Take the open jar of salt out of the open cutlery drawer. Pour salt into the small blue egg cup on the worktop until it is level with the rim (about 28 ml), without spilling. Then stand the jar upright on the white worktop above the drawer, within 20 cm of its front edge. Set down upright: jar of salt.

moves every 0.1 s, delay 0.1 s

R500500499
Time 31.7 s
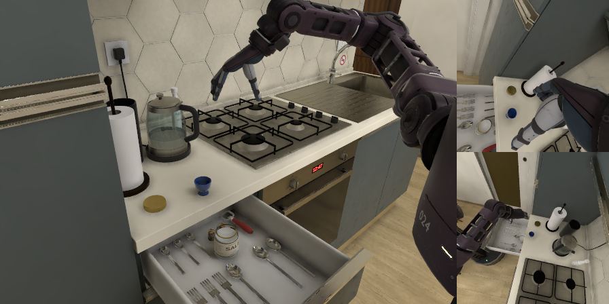C528 R504557425500600500400500509081t513490603i518589604m503590605r489590602l476588586e590527444

R500497499
R500491499e500493500
R500482498e500484500
R499475498e500477500
R500473498e500476500
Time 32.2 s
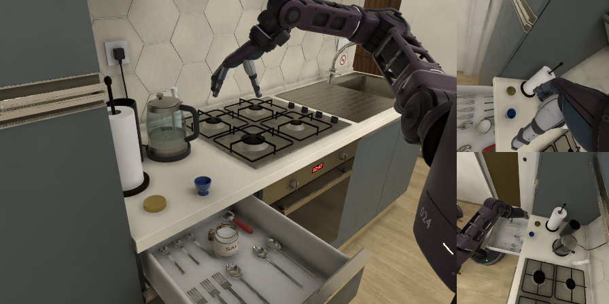C528 R504554425500600500400500509081t513490603i518589604m503590605r489590602l476588586e590524444

R500474499e500476500
R500474499e500476500
R499476499e500477500
R499477499e500479500
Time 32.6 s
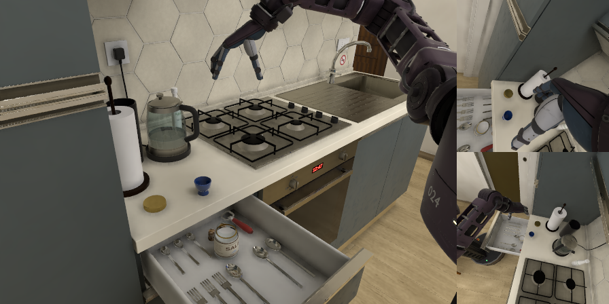C528 R504543425500600500400500509081t513490603i518589604m503590605r489590602l476588586e590514443

R500480499e500481501
R500481498e500482502
R500486498e500486502
hold
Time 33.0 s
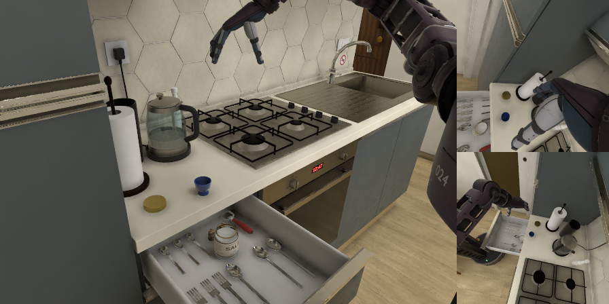C528 R504535425500600500400500509081t513490603i518589604m503590605r489590602l476588586e590505443

hold
hold
hold
hold
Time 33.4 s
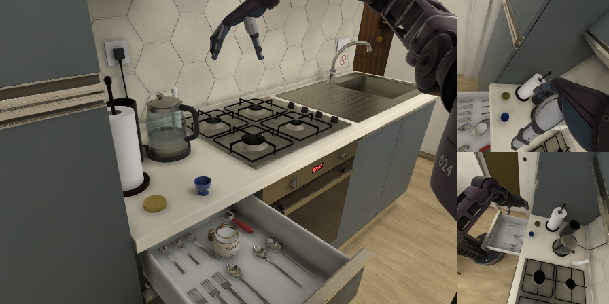C528 R504534425500600500400500509081t513490603i518589604m503590605r489590602l476588586e590503444

hold
R499498499502499501500
R497497501504497503500
R494496502508494505500
R492495503512491507500e502501501
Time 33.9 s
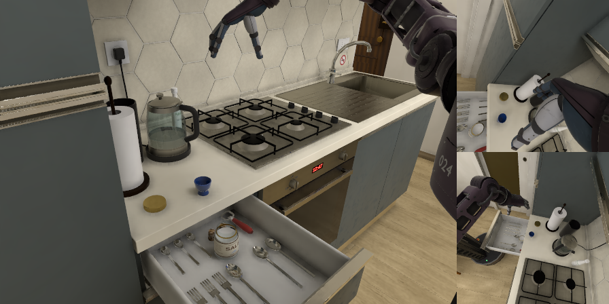C528 R503533426497600503400497506081t513490603i518589604m503590605r489590602l476588586e590503444

R489492504516487510500e503499500
R487489505521484512500e504500500
R485486505526481514500e505501500
R483482504531478516500e505502500
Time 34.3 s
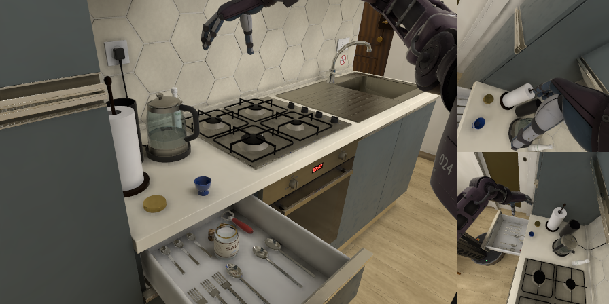C528 R498530429481595525402485485081t513490603i518589604m503590605r489590602l476588586e591503444

R482476501536476518500e506503501
R483472497542474520500e506505501
R484470493546473521500e507504501
R486470489547474521500e507505501
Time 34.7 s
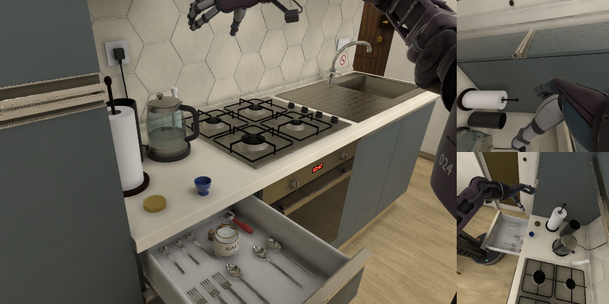C528 R490519430447565555419480445081t513490603i518589604m503590605r489590602l476588586e593503443

R489474487545476520500e505507501
R492481487541479519500e506513503
R493491488536483518500e504515504
R494501488530484516500e502517504
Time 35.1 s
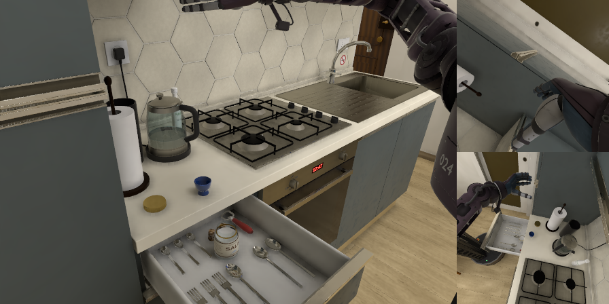C528 R485508426418511557443504418081t513490603i518589604m503590605r489590602l476588586e595506444

R495511485528484513500e501518504
R497518481528483511500e499520504
R499525475529481509500
R501533468530478507500
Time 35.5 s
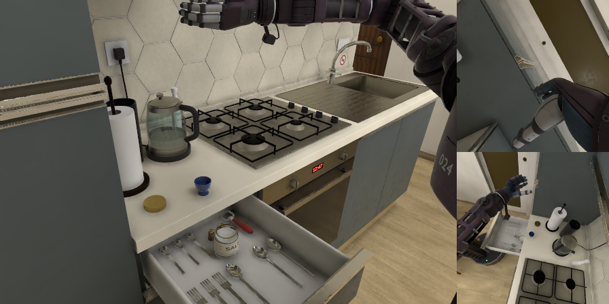C528 R484512420409478535460529413081t513490603i518589604m503590605r489590602l476588586e595513446

R503541463532477505500
R507548461533476503500e492518503
R511556459535474502500e491518503
R515563461536473500500e490517503
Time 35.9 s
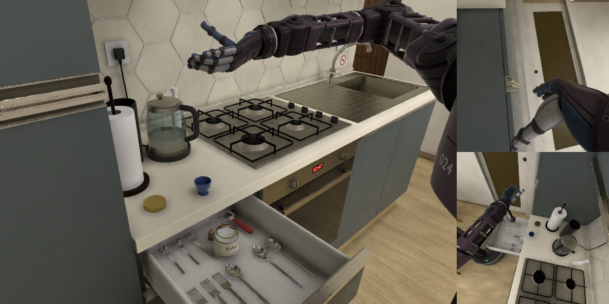C528 R486528404407465492484563424081t513490603i518589604m503590605r489590602l476588586e593520447

R519567464537472498500e488515501
R522571469538472497500
R525574476539472496500
R526572485539473496500
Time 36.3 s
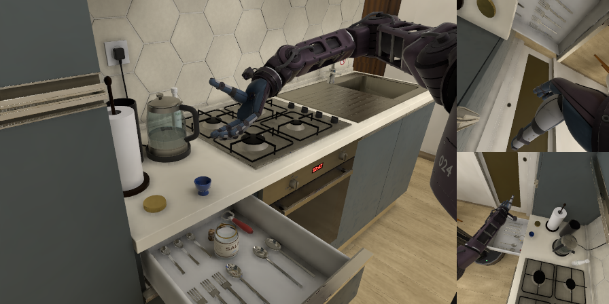C528 R494555390418483445507592462081t513490603i518589604m503590605r489590602l476588586e589527448

R526571494540474495500e487512500
R524566503540476496500e486511500
R522561512540477496500
R519554519540479497500e487509499
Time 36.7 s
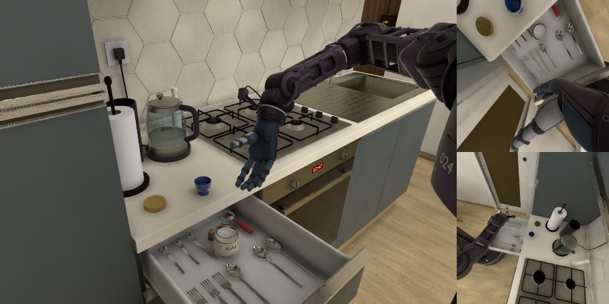C528 R505584388443524422516597519081t513490603i518589604m503590605r489590602l476588586e583531447

R516545525539481498500e487504499
R512536530538482500500e488499500
R508529532536483501500e486495500
R503521533534485501500e484492499
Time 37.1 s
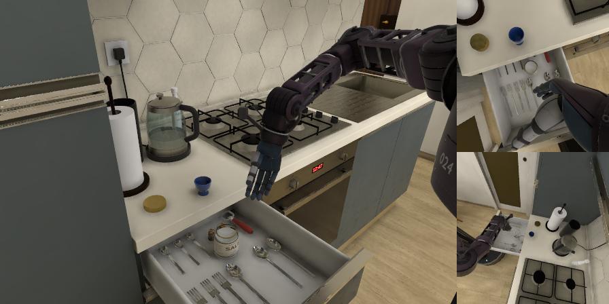C528 R511603399463564433506574567081t513490603i518589604m503590605r489590602l476588586e579534447

R500514533532487502500e486493499
R498508531530489503500e489495499
R496503528527490504500e491497499
R495498525525491504500e492497499
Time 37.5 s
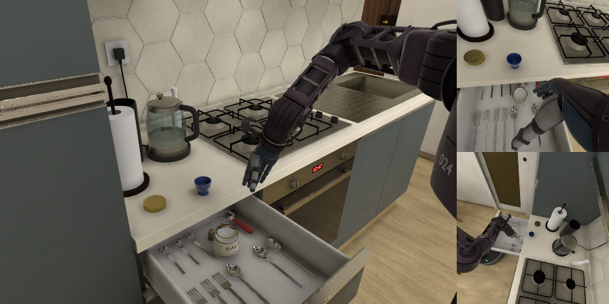C528 R512609413471587459490540591081t513490603i518589604m503590605r489590602l476588586e574531446

R494496521521492504500e493497499
R494495517518493504500e494496499
R494494514515494504500
R495494511513496503500
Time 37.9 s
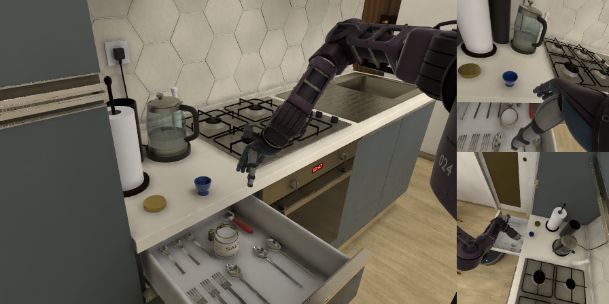C528 R509608422469593481478513597081t513490603i518589604m503590605r489590602l476588586e571530446

R497496508510497502500
R498497504506498502500
hold
R500499500
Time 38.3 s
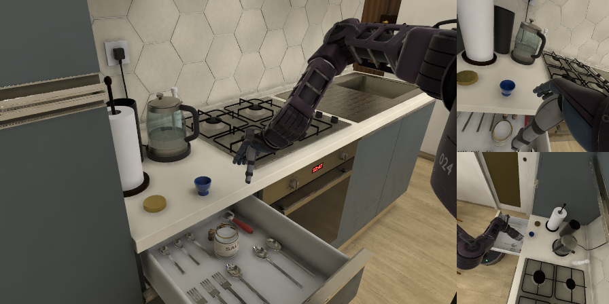C528 R508607425467594491474500597081t513490603i518589604m503590605r489590602l476588586e570530446

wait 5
R500499498
hold
hold
hold
R501504498501502500500
R501509496501505500500
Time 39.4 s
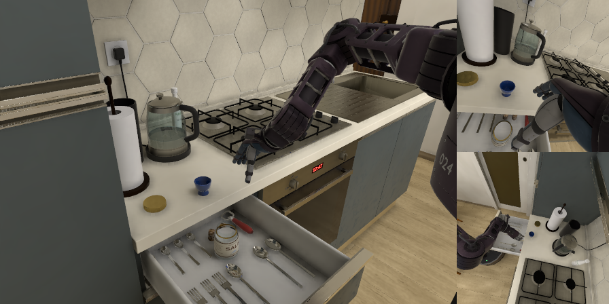C528 R508606425467594491474500597081t513490603i518589604m503590605r489590602l476588586e570530446

R500519495500509501500
R499527493500514501500
R500535492500517501500e457514483
R500537491501519502500e447512475
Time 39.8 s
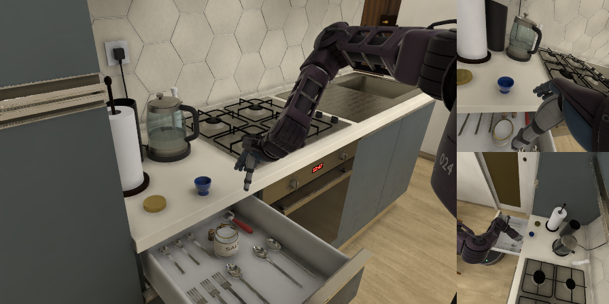C528 R508613424465594495485500599081t513490603i518589604m503590605r489590602l476588586e562533443

R500538491501520502500e447511471
R500537491501520502500e456518470
R501538491500520502500e468526472
R501539492500520502500
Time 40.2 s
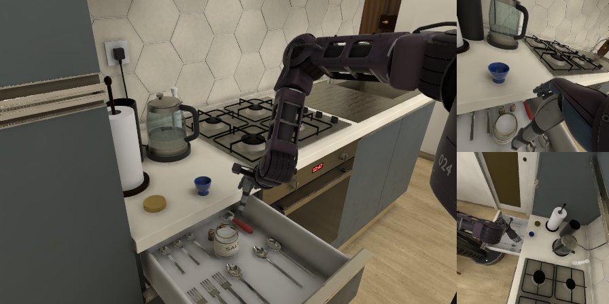C528 R508628421463593505511499599081t513490603i518589604m503590605r489590602l476588586e542538433

R501536492500519502500e481531474
R501532492501516501500e485526476
R501523493501512501500e490519482
R500514496500507500500
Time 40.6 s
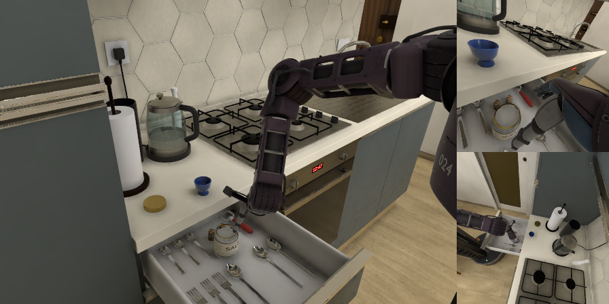C528 R508642419463592515536499593081t513490603i518589604m503590605r489590602l476588586e534550423

R500506498500503500500
R501502499500501500500
hold
hold
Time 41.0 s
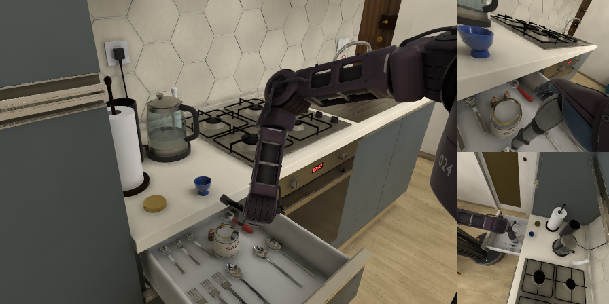C528 R508647418464591518542499591081t513490603i518589604m503590605r489590602l476588586e533553420

hold
R498503500501500502500
R496508502501500504500
R491517504503500507500
R487525506504500510500
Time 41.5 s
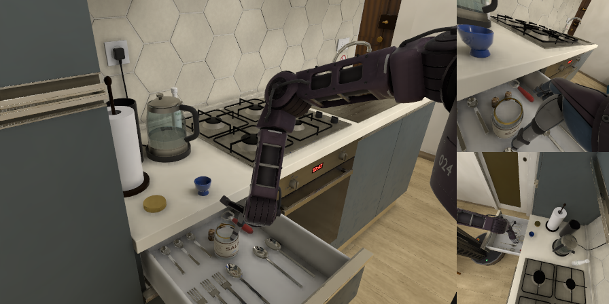C528 R507648419461590518542500591081t513490603i518589604m503590605r489590602l476588586e533555419

R485529507505500512500
R485527507505500512500
R486522506505500510500
R487519505504499508500
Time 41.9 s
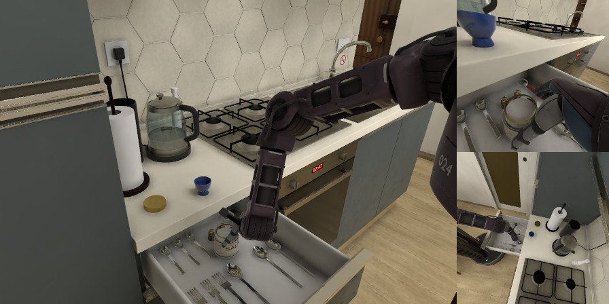C528 R501658422449583524543500590081t513490603i518589604m503590605r489590602l476588586e533565412

R491513504503499506500
R495508502502500504500
R498503500
hold
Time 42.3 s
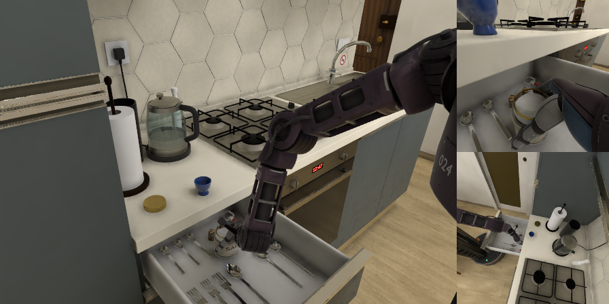C528 R497664424442577527542500591081t513490603i518589604m503590605r489590602l476588586e534572406

hold
Rt500505501i500495501m500494500r500494500l500496502
Rt500512501i500488501m500488500r500488500l500491504
Rt500511501i500487501m500488500r500488500
Ri500492500m500494500r500494500l500496502
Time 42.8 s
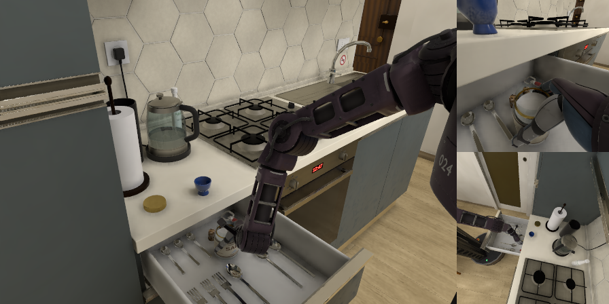C528 R496664424442577527542500591077t513494604i518583605m503584605r490584602l476584588e534572406

Rt500510502i500498501m500501500
Rt501523502i500494502m500498501
Rt501533499i499487502m500494500
Rt501529499i499483502m500492500r500495500
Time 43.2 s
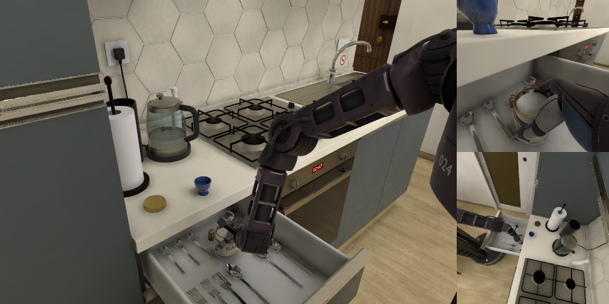C528 R496664424442577527542500591067t513501605i518581606m503581605r490579602l476580590e534572406

Rt501527497i499478500m500489499l501498501
hold
Rr500494500
Rt501528498i500484501r500494500
R501497497499500500500
R503493496497500498500
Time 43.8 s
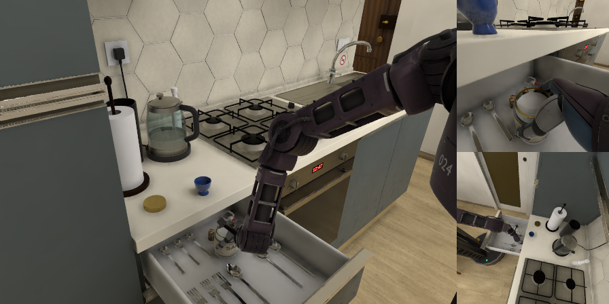C528 R497664424442577527542500591063t513503605i518578605m503580605r489578602l477578591e534572406

R506484493494500496500
R510472489491500492500
R512463486488500490500
R512456486486501488500e500453533
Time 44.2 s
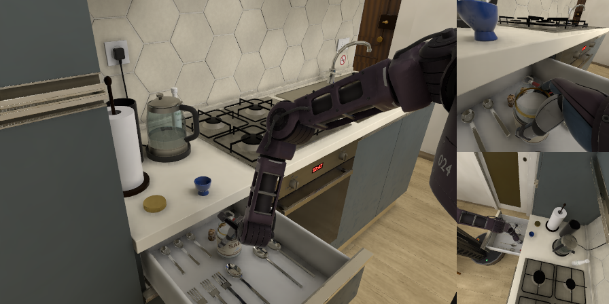C528 R499659421446581522542504591064t513503605i518578606m503580605r489578602l477578591e533566412

R510454488484502488500e503452531
R507454491484503487500e508455529
R505453493484505487500
R504452495484506488500
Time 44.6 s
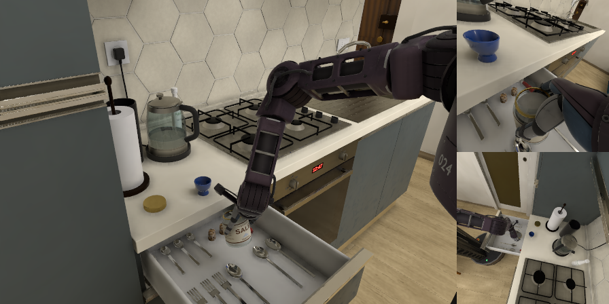C528 R503643416460592505546515588064t513503605i518578606m503580605r489578602l477578591e535548424

R502450496484508489500
R501448498485511490500
R499448499486514492500
R497449501487516495500e516471513
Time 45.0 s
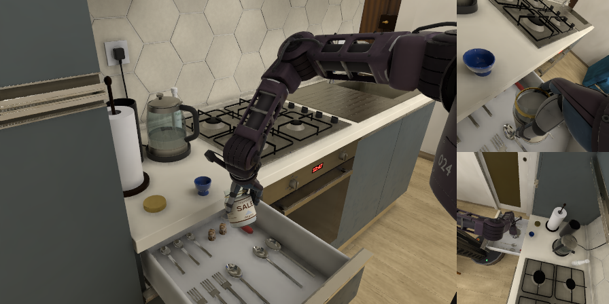C528 R505624415474596489558524578064t513503605i518579606m503580605r489578602l477578591e541534433

R495457503488517498500
R492469505489518501500
R489481506490518504500e511492506
R487488507490517506500
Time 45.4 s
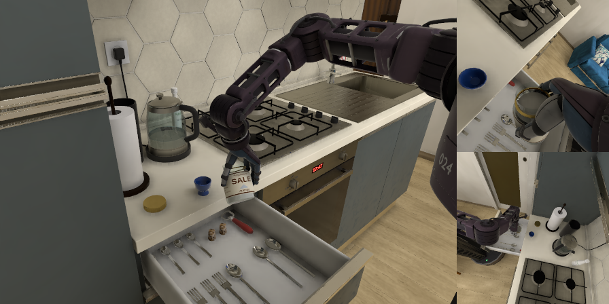C528 R503608416474594479574534558064t513503605i518579606m503580605r489578602l477578591e548526437

R486491507491517508500t500528498m501491500r501494500
R486495507491517509500
R485497507492517509500
R486499507492517509500
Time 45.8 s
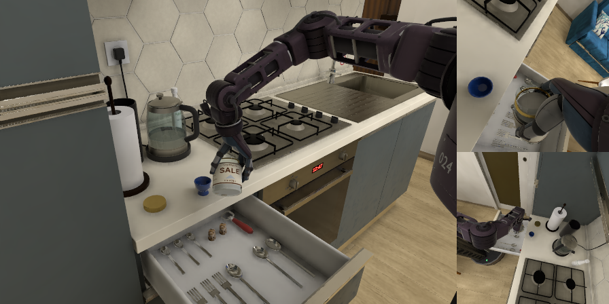C528 R497604419459588475581547534064t513503605i518579606m504580605r490578602l477578591e551525439

R485499507492517510500
R486500507493517510500
R485501507493517510500
R485502507493517510500
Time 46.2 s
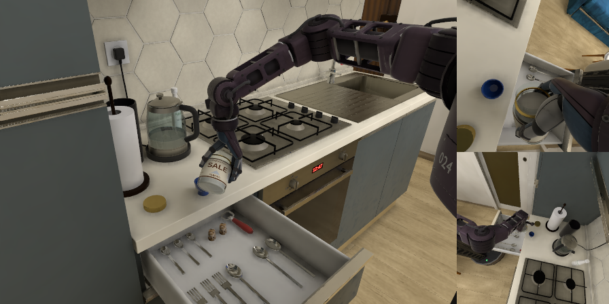C528 R490604422443579478580560510064t513503605i518579606m504580605r490578602l477578591e554527441

R485502507492517510500
R485501507492516510500
R485501506493516510500
R485502506493517510500
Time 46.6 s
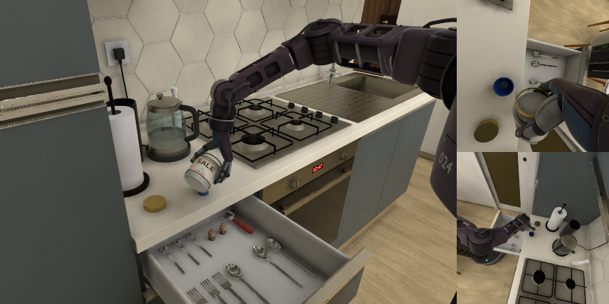C528 R483605426429569485571569486064t513503605i518579606m504580605r490578602l477578591e556529441

R485502506493517511500
R485502506493517511500
R485502506493517510500
R485502505492517510500
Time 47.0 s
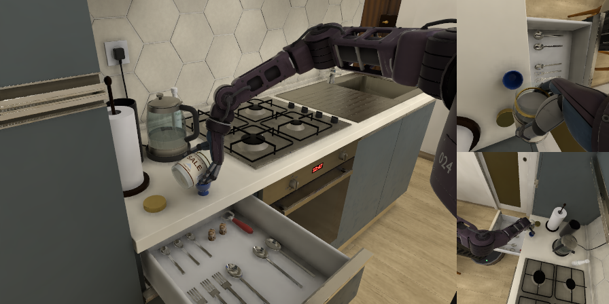C528 R476606429418557496554576464064t513503605i518579606m504580605r490578602l477578591e557532441

R485501505493516510500
R485501505493515510500
R488501504495512508500
R492500502496509505500
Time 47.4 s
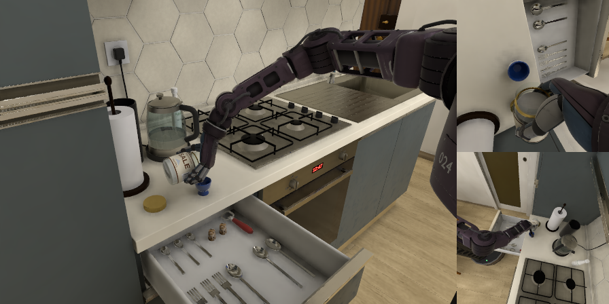C528 R469607432412546510535577447064t513503605i518579606m504580605r490578602l477578591e556534441

R497499500498505503500
hold
hold
hold
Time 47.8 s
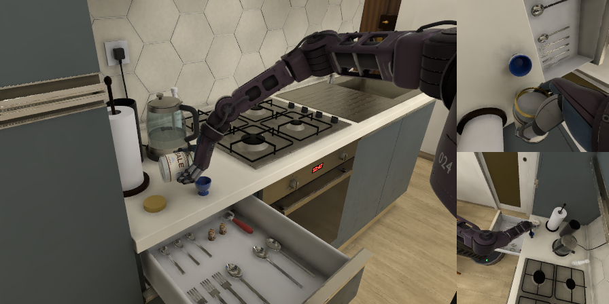C528 R467608433411543516526577441064t513503605i518579606m504580605r490578602l477578591e555536440

hold
hold
R501498498
hold
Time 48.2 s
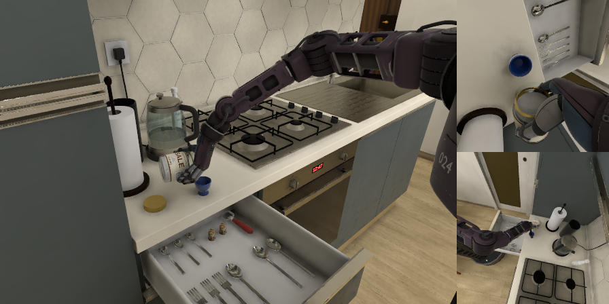C528 R467608433411543516526577441064t513503605i518579606m504580605r490578602l477578591e555535441

hold
hold
hold
hold
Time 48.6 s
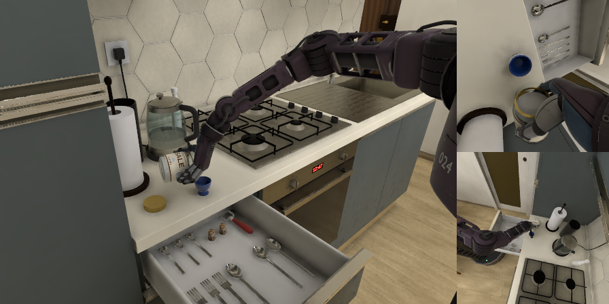C528 R467608433411542516526577441064t513503605i518579606m504580605r490578602l477578591e555535440

R502498498499500501500
R502499499499500503500
R503500499498500505500
R504503500496500509500
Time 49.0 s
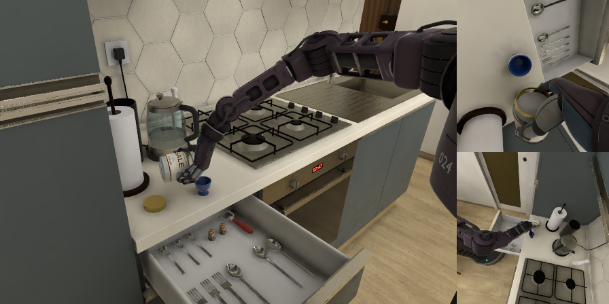C528 R467608433410541516525577441064t513503605i518579606m504580605r490578602l477578591e556536441

R505505500494500513500
R506507501494500517500
R507506502494500518500
R507504502494500518500
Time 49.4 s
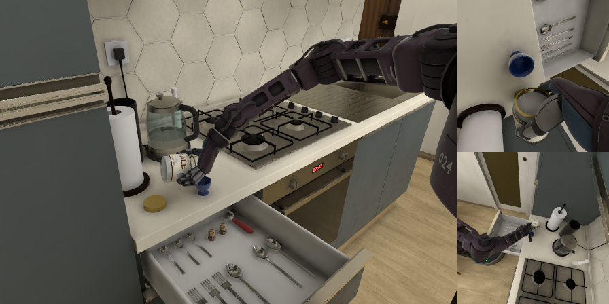C528 R468610433405528513513575435064t513503605i518579606m504580605r490578602l477578591e561542442

R506502502493500518500
R505501501494500518500
R505500501495501516500
R504499501496501513500
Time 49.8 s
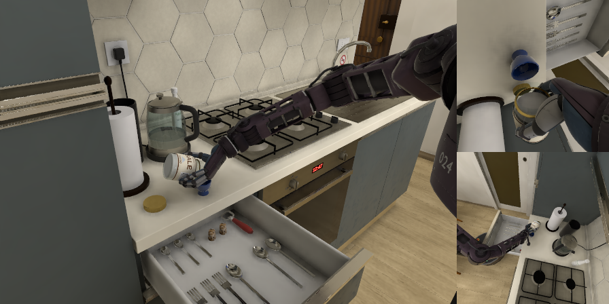C528 R470611435401506512496570429064t513503605i518579606m504580605r490578602l477578591e571557440

R503498501497500510500
R502498500498500507500t501532496i499482500r500495500l500498501
R502498499498500505500
R502498499498500505500
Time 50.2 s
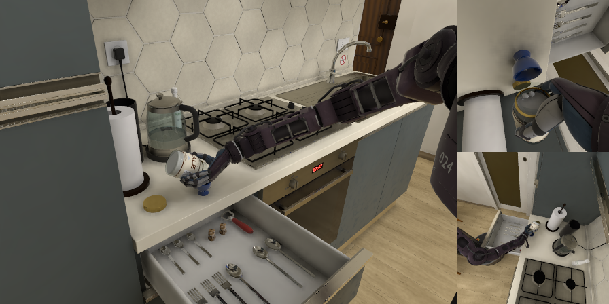C528 R471611435401493513486565426063t513503605i518579606m504580605r490578602l477578591e576566436

R502498499498500505500t501532495m500489499l500499500
R502498499499500505500
R502498499499500504500
R501499499499500503500t501532495i499481500m500488499l500499500
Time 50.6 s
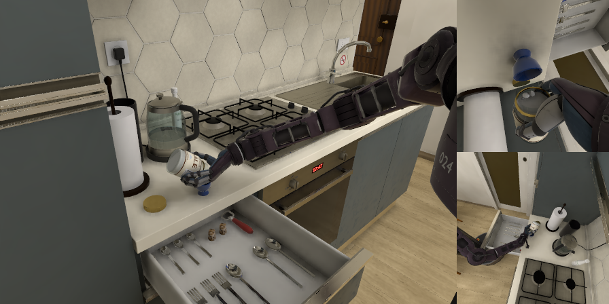C528 R472610436402487513482562424063t514504605i518579605m504580605r490578602l477575591e577569434

hold
R500498499500500501500
Rt501533494i499480499m500487499l500499500
hold
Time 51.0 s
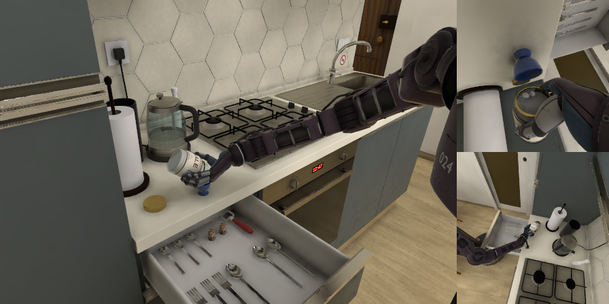C528 R472610436402485513480561423063t514504605i518578605m504580605r490578602l477574591e578570433

hold
Rm500486499l500498500
Rt500531495m500487499
Rt500528496i500483500m500488499r500496501
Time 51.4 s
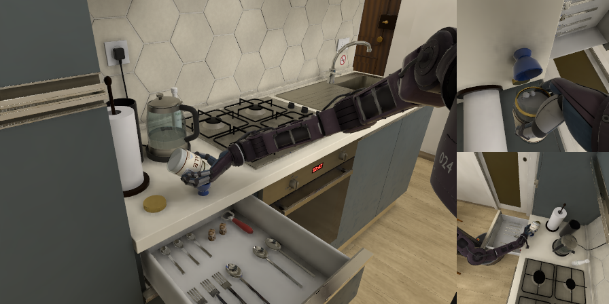C528 R472610436402485513480561423062t515504604i518578605m504580605r490578602l477573591e578571433

R501499499t500525497i500484500
Rt499523498i500485500m500489499
Rt499521499i499486501m500490500r500498500
Rt499520499i499487501l500499500
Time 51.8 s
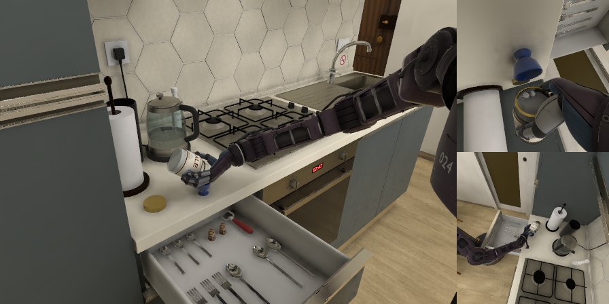C528 R472610436402485513480561423063t515503604i518577605m504580605r490578602l477571591e578571433

Rt499519499i499488501m500491500
Rt499522498i500486500m500490499
Rt500527497i500484500m500489499r500497500
Rt500531496i499482500m500488499
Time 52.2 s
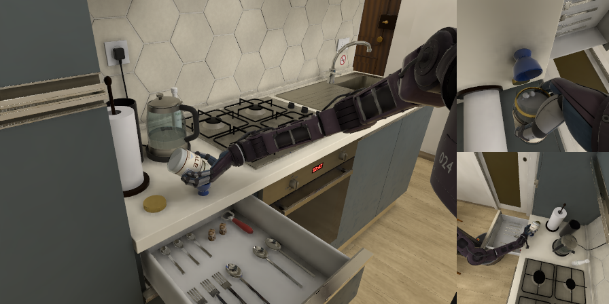C528 R472610436402485513480561423063t514503604i518577605m504579605r490578602l477570591e578571433

Rt500530496
Rt500529497i499483500r500497500
Rt500527497i500484500
Rt500526497i500485500m500489499
